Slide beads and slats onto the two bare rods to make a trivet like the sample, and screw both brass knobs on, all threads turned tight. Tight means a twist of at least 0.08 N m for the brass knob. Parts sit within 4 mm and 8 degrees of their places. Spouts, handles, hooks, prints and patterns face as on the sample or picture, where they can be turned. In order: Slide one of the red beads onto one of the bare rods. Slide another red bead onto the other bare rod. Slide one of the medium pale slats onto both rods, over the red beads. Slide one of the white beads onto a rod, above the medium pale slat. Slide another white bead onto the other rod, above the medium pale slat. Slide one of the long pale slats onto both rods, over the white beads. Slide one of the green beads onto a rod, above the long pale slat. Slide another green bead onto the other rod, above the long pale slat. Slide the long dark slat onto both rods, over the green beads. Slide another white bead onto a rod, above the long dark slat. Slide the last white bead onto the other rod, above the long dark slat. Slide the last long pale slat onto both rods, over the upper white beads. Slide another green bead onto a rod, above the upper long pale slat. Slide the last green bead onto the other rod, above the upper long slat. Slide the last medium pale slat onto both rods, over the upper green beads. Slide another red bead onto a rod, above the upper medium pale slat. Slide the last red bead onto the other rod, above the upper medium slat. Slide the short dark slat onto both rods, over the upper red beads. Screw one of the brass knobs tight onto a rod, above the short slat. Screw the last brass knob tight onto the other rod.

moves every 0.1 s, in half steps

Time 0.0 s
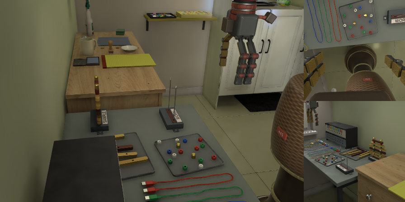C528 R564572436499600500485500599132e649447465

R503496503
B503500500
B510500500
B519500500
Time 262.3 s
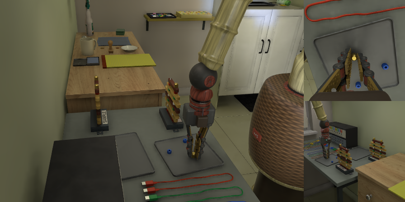C528 R543641434500600500401500486013e585478448

R501438504498496501500
R502414506500492500500
R499394511500484500500
R497388518500474497500
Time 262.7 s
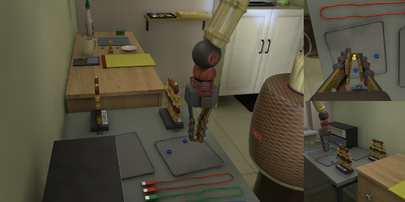C528 R543623435499600500403499478013e595467452

R493386529500466497500
R492390540502464499500
R489400556500464500500
R486412571502464499500
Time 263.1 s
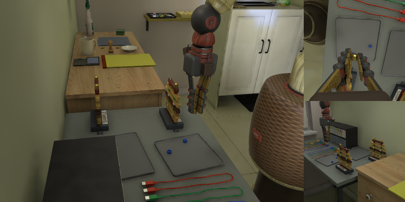C528 R541604443499600500410499456013e609456460

R477432589502464499500
R474452601502464499500
R473470610502464499500
R474478614502464499500
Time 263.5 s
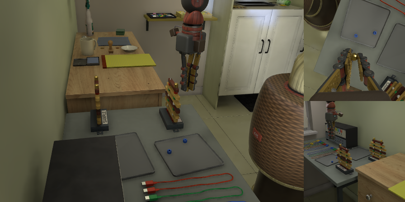C528 R535592465500600499427499432013e613452468

R474482614500464500500
R473482615501464502500
R475482615503464500500
R476484613503464500500
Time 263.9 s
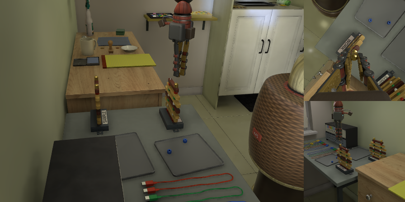C528 R529589489500600499447499415013e610453476

R475492605503474500500
R478500593503484500500
R485512561503492500500
R496520529
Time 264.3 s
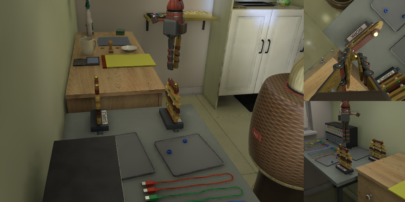C528 R525590505500600499456500410013e605456483

R501514507
hold
hold
hold
R503498500
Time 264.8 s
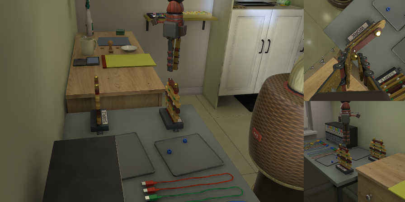C528 R525592506500600500456500410013e603457484

hold
hold
R505496496
hold
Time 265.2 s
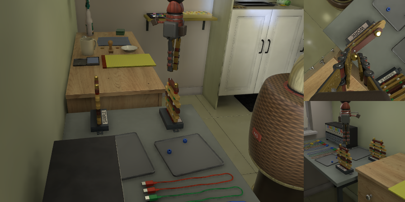C528 R525592506500600500456500410013e603457484

hold
hold
R503506500
R503514500
R503524500
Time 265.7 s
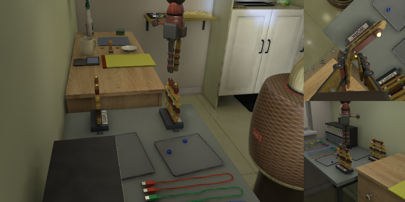C528 R525593506500600500456500410013e603457484

R500528500
R502522499
R502512499
R504506499
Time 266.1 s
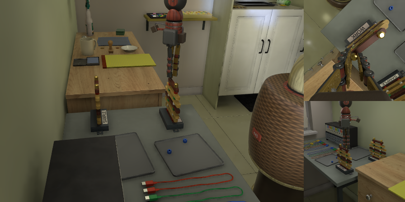C528 R525599506500600500456500410013e600459485

R504506499
hold
hold
R502500499500528500500
